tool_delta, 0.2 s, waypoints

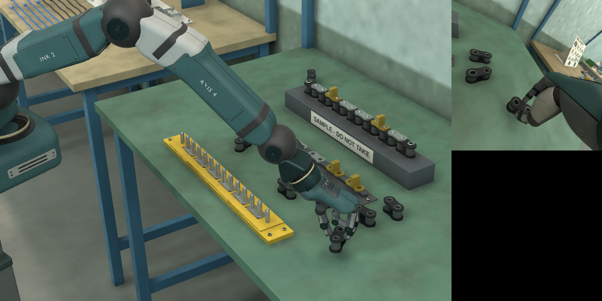R 183 894 1205, 5 99 10, 92 0 -39, 12, tips 15 27 124, 15 63 125, 7 44 64. Base. Camera 950, -2 50 87, 100 5 0

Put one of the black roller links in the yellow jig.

R524461495501500495488t500508498i501493498m500501498 B500500500
